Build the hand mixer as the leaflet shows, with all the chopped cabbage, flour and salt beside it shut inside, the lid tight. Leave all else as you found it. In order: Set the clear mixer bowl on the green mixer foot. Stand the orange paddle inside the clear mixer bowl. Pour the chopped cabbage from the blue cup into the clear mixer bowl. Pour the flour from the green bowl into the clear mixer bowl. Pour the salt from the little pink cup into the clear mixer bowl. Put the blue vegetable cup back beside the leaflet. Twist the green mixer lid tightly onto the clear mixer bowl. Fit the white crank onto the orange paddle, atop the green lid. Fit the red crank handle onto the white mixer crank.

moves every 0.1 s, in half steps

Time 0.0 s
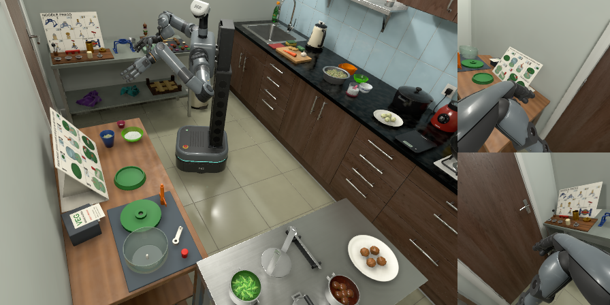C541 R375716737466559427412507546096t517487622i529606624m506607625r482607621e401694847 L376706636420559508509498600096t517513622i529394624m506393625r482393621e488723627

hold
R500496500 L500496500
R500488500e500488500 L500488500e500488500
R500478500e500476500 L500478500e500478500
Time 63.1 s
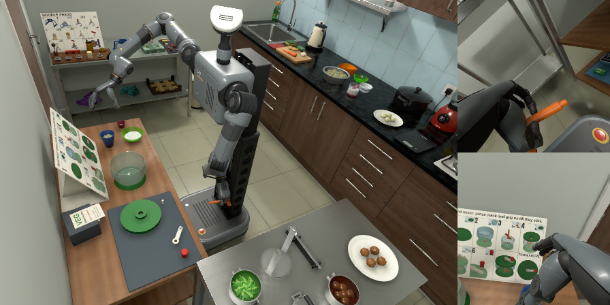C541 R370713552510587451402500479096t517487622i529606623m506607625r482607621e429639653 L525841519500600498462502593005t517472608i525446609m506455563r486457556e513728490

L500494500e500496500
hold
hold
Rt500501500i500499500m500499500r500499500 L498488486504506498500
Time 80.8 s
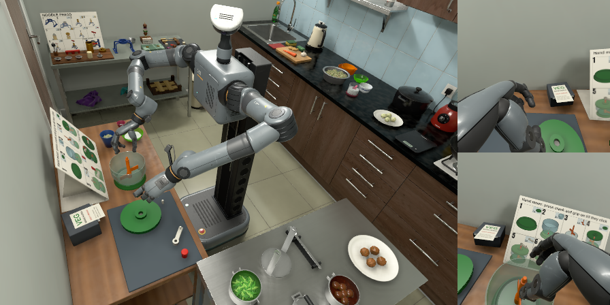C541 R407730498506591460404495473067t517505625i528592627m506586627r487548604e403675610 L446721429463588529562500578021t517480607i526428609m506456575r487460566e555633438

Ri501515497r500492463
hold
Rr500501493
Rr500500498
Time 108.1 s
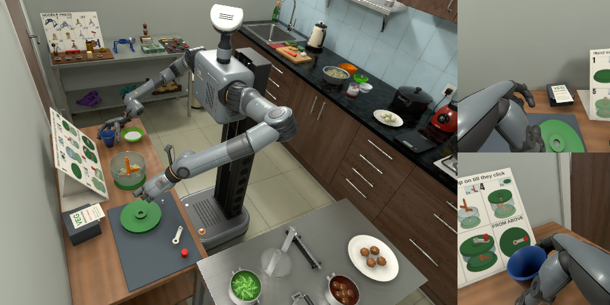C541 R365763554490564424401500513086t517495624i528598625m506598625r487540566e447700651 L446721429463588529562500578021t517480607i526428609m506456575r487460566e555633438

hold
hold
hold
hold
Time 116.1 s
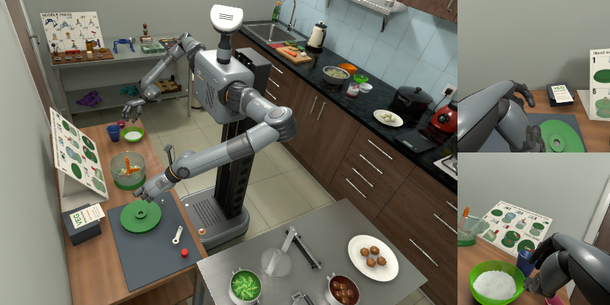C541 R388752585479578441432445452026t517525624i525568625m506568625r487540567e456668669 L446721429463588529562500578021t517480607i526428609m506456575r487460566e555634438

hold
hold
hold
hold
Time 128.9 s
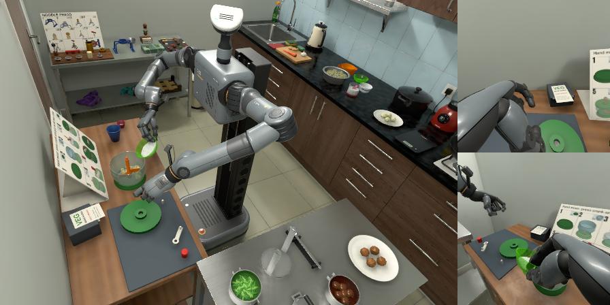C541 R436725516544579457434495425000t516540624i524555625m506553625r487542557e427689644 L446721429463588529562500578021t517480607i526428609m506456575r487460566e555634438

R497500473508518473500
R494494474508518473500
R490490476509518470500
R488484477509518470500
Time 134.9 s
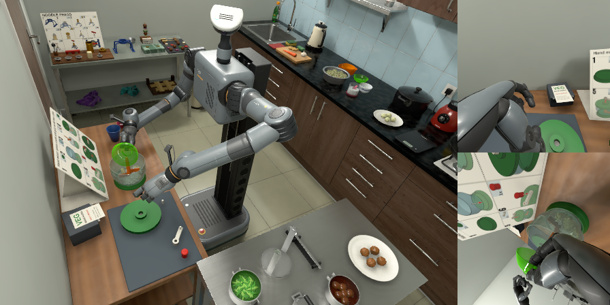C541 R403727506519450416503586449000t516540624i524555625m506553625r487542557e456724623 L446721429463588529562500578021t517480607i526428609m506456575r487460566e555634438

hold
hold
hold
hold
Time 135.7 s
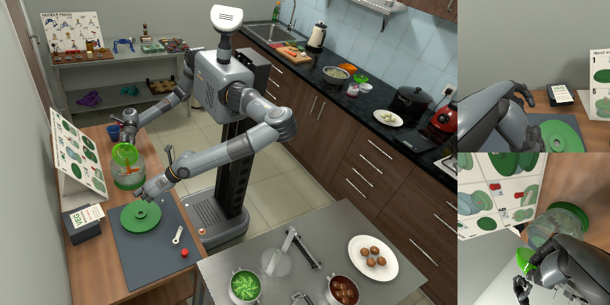C541 R403727506519450416503586449000t516540624i524555625m506553625r487542557e456724623 L446721429463588529562500578021t517480607i526428609m506456575r487460566e555634438

hold
hold
hold
hold
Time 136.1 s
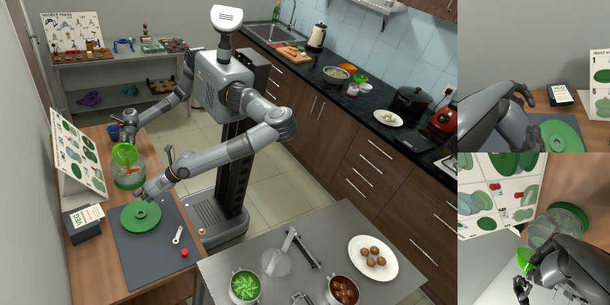C541 R403727506519450416503586449000t516540624i524555625m506553625r487542557e456724623 L446721429463588529562500578021t517480607i526428609m506456575r487460566e555634438

hold
hold
hold
hold
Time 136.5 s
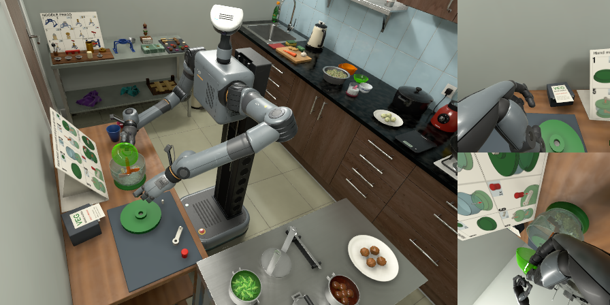C541 R403727506519450416503586449000t516540624i524555625m506553625r487542557e456724623 L446721429463588529562500578021t517480607i526428609m506456575r487460566e555634438

hold
hold
hold
hold
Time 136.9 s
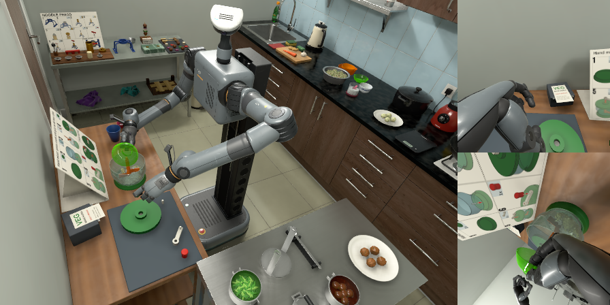C541 R403727506519450416503586449000t516540624i524555625m506553625r487542557e456724623 L446721429463588529562500578021t517480607i526428609m506456575r487460566e555634438

hold
hold
hold
hold
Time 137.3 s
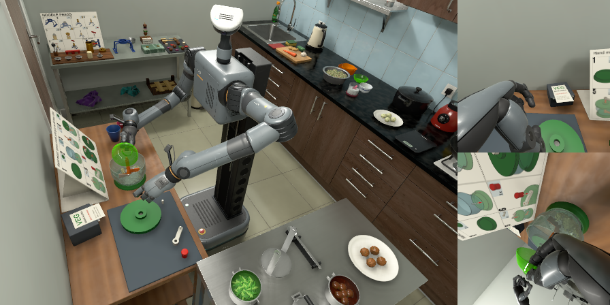C541 R403727506519450416503586449000t516540624i524555625m506553625r487542557e456724623 L446721429463588529562500578021t517480607i526428609m506456575r487460566e555634438

hold
hold
hold
hold
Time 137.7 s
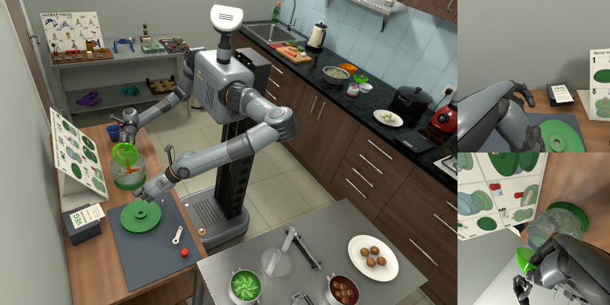C541 R403727506519450416503586449000t516540624i524555625m506553625r487542557e456724623 L446721429463588529562500578021t517480607i526428609m506456575r487460566e555634438

hold
hold
hold
hold
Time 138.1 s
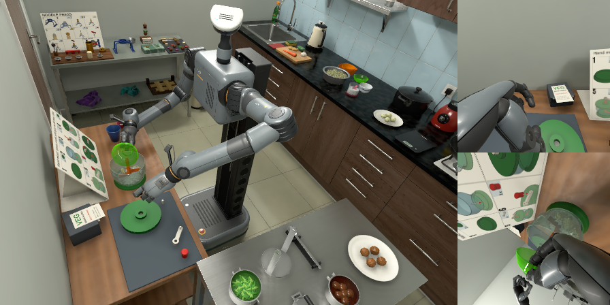C541 R403727506519450416503586449000t516540624i524555625m506553625r487542557e456724623 L446721429463588529562500578021t517480607i526428609m506456575r487460566e555634438

hold
hold
hold
hold
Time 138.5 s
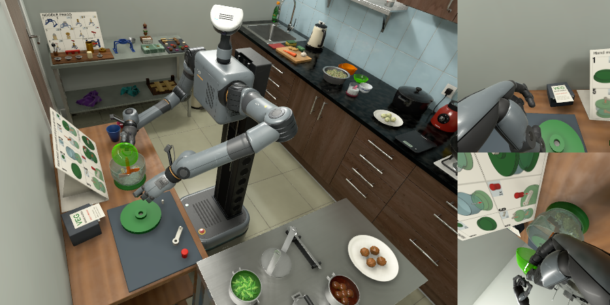C541 R403727506519450416503586449000t516540624i524555625m506553625r487542557e456724623 L446721429463588529562500578021t517480607i526428609m506456575r487460566e555634438

hold
hold
hold
hold
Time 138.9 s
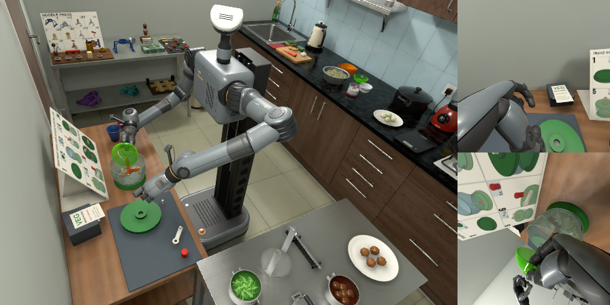C541 R403727506519450416503586449000t516540624i524555625m506553625r487542557e456724623 L446721429463588529562500578021t517480607i526428609m506456575r487460566e555634438

hold
hold
hold
hold
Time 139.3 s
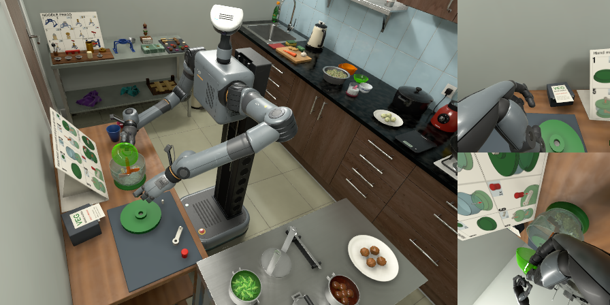C541 R403727506519450416503586449000t516540624i524555625m506553625r487542557e456724623 L446721429463588529562500578021t517480607i526428609m506456575r487460566e555634438

hold
hold
hold
hold
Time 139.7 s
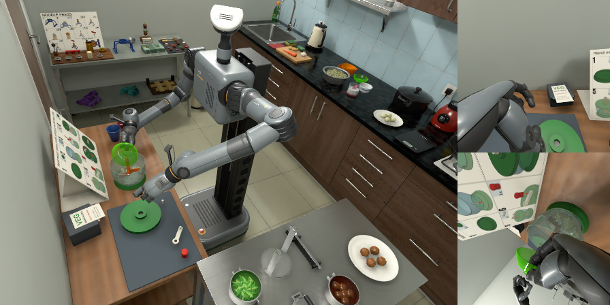C541 R403727506519450416503586449000t516540624i524555625m506553625r487542557e456724623 L446721429463588529562500578021t517480607i526428609m506456575r487460566e555634438

hold
hold
hold
hold
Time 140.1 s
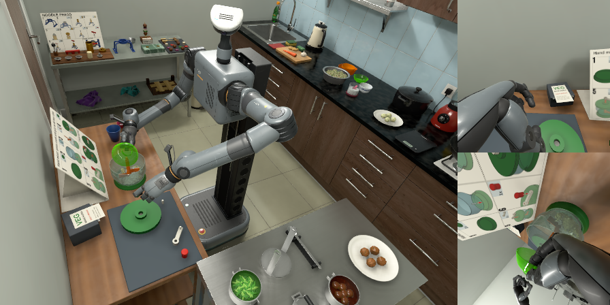C541 R403727506519450416503586449000t516540624i524555625m506553625r487542557e456724623 L446721429463588529562500578021t517480607i526428609m506456575r487460566e555634438

hold
hold
hold
hold
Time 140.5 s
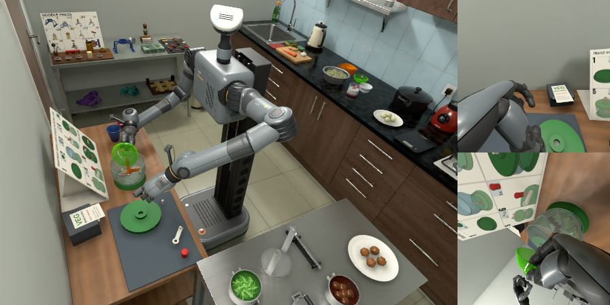C541 R403727506519450416503586449000t516540624i524555625m506553625r487542557e456724623 L446721429463588529562500578021t517480607i526428609m506456575r487460566e555634438

hold
hold
hold
hold
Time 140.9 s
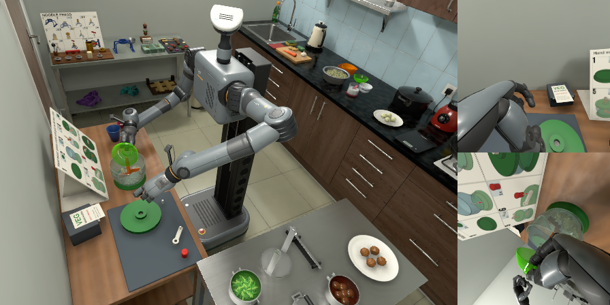C541 R403727506519450416503586449000t516540624i524555625m506553625r487542557e456724623 L446721429463588529562500578021t517480607i526428609m506456575r487460566e555634438

hold
hold
hold
hold
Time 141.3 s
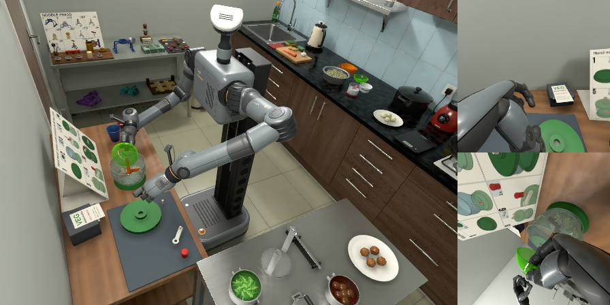C541 R403727506519450416503586449000t516540624i524555625m506553625r487542557e456724623 L446721429463588529562500578021t517480607i526428609m506456575r487460566e555634438

R504494498502498506500
R506488498505494513500
R508484494509488520500
R514478492512484528500
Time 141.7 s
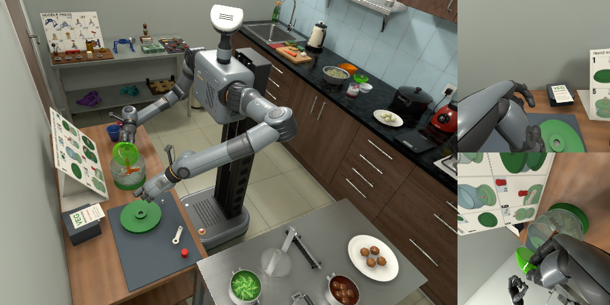C541 R404725505528455415497588453000t516540624i524555625m506553625r487542557e452722625 L446721429463588529562500578021t517480607i526428609m506456575r487460566e555634438

R518470490515482537500
R521464487518478542500
R522462486519476544500
R524460485519476546500e435460499
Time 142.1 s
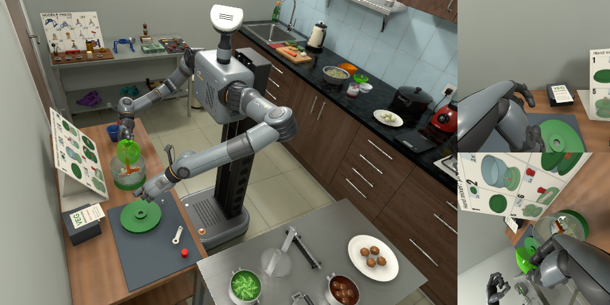C541 R410718503551479417476590463000t516540624i524555625m506553625r487542557e439715627 L446721429463588529562500578021t517480607i526428609m506456575r487460566e555634438

R527464487518474549500e439458493
R528470490516474548500
R530482498512476549500
R533494506506476550500
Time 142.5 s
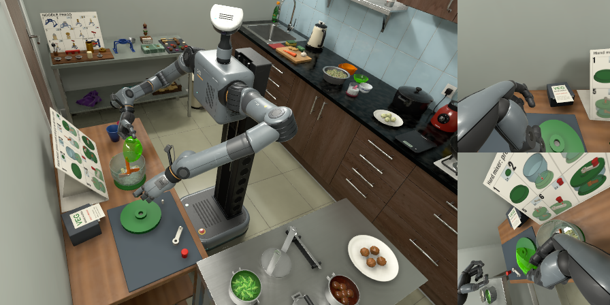C541 R417714501567511427451580467000t516540624i524555625m506553625r487542557e428706627 L446721429463588529562500578021t517480607i526428609m506456575r487460566e555633438

R533500512499476550500
R537504515498474551500
R537506515499474550500
R536506513499476550500
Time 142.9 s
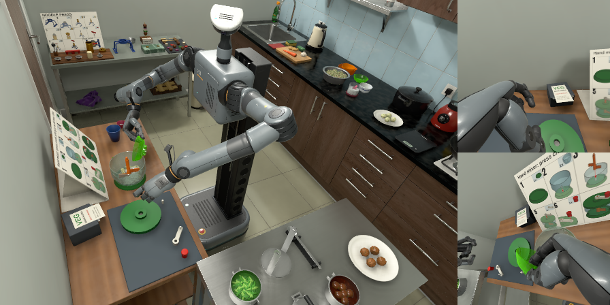C541 R425716504570538440431557456000t516540624i524555625m506553625r487542557e425701630 L446721429463588529562500578021t517480607i526428609m506456575r487460566e555633438

R539508514499476550500
R537508517499476550500
R527508528499478548500
R513508542498484546500e512474545
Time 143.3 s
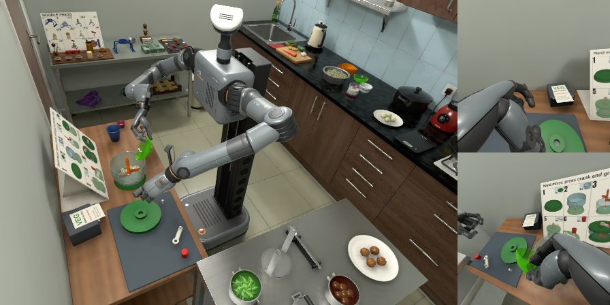C541 R432718509560563452423529443000t516540624i524555625m506553625r487542557e424696635 L446721429463588529562500578021t517480607i526428609m506456575r487460566e555633438

R489512567496492541500
R468518589493498535500
R460528597492502534500
R462536596494502533500
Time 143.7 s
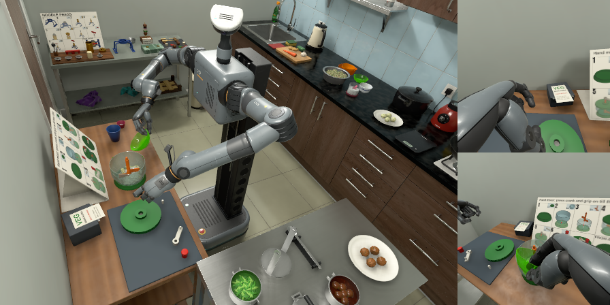C541 R426723526541577450420503440000t516540624i524555625m506553625r487542557e433682654 L446721429463588529562500578021t517480607i526428609m506456575r487460566e555633438

R463542592494502533500
R461548588494504533500
R463552587493504531500
R467556587493502531500
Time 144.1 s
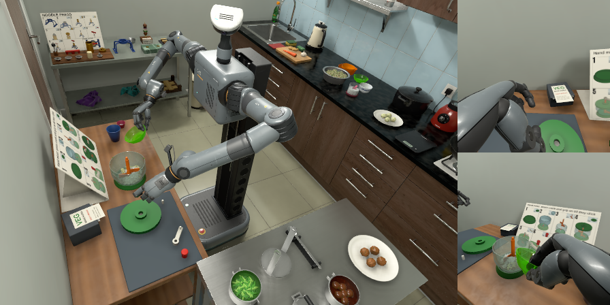C541 R418733545520582446421481442000t516540624i524555625m506553625r487542557e444664665 L446721429463588529562500578021t517480607i526428609m506456575r487460566e555633438

R465558588494502533500
R465558588494502533500
R467558587494502533500
R468558585493504531500
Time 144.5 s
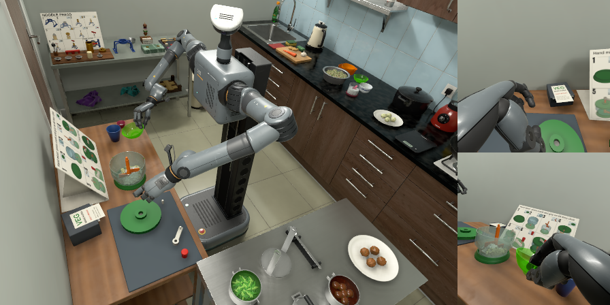C541 R409746564499581442428459444000t516540624i524555625m506553625r487542557e456665669 L446721429463588529562500578021t517480607i526428609m506456575r487460566e555633438

R471560580495504528500e535534505
R474560567496502526500e519538499
R482562540496500517500e506544493
R493560514e495544489
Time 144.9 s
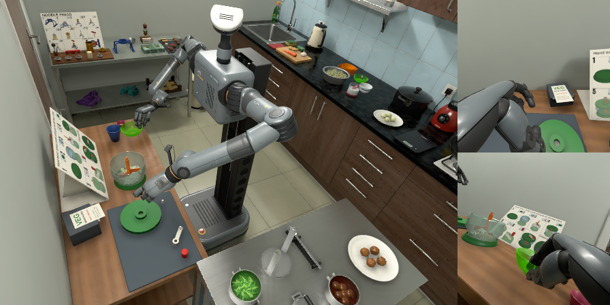C541 R403759578483577439436444447000t516540624i524555625m506553625r487542557e461673669 L446721429463588529562500578021t517480607i526428609m506456575r487460566e555633438

R499550503e488534488
R502536499e492524490
R502520499e496514495
Re499504498
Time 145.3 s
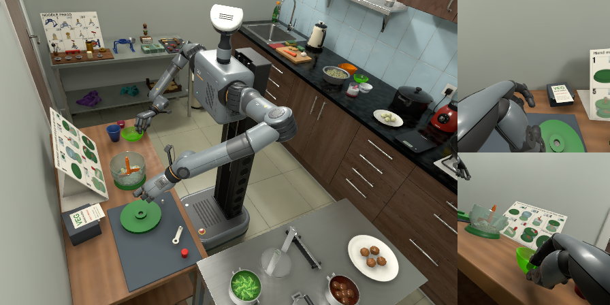C541 R403767578483577439436444447000t516540624i524555625m506553625r487542557e459679667 L446721429463588529562500578021t517480607i526428609m506456575r487460566e555634438

hold
hold
hold
Rr500501500
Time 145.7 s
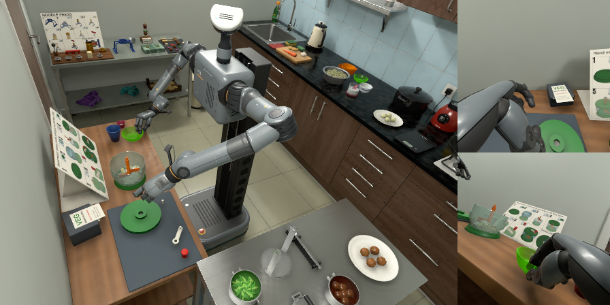C541 R403767578483577439436444447000t516540624i524555625m506553625r487542557e459679667 L446721429463588529562500578021t517480607i526428609m506456575r487460566e555633438

Rt504529485i499486493m500486491r500500501
Rt502510495i500498498m500500497r500499505
Rt501490500i501511500m500512500r500500507
Rt500485500i501513500m500515500r500498508
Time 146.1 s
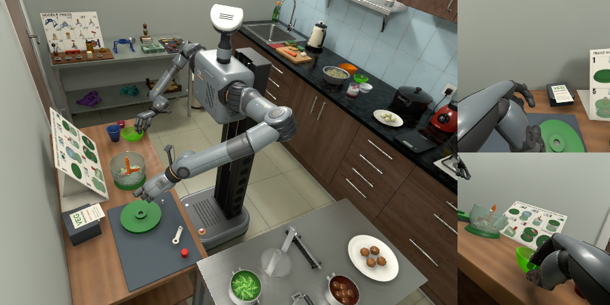C541 R403767579483577439436444447001t517540623i524558624m506557624r487542561e459679667 L446721429463588529562500578021t517480607i526428609m506456575r487460566e555633438

Rt500483501i501513500m500514501r500499505
Rt500491500i501506500m500506500r500499503
Rt500497500i500501500
hold
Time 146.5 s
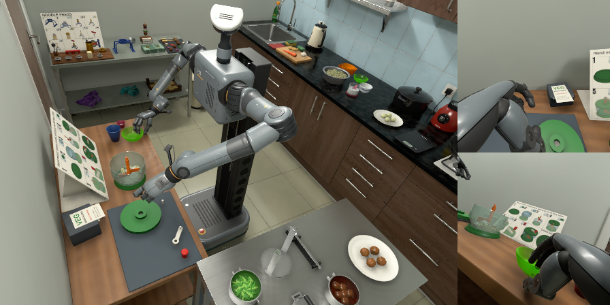C541 R403767578483577439436444447028t517525623i526569625m506569625r487540566e459679667 L446721429463588529562500578021t517480607i526428609m506456575r487460566e555633438

Rt500501500
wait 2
R500482506t500495500i500504500m500504500
R501464513500502500500t500489500i501510500m500510500
R502442521t500485500i501515500m500515500
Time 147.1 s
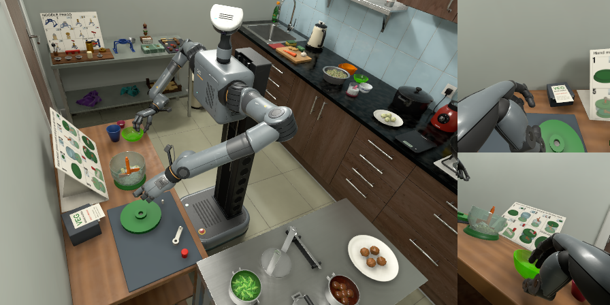C541 R403763580483577439435444448035t517521623i526572625m506573624r487541566e460675668 L446721429463588529562500578021t517480607i526428609m506456575r487460566e555633438

R498432527501504497500t500487500i501513500m500513500
R480452526502512490500
R462478523505520481500
R451494523505526476500
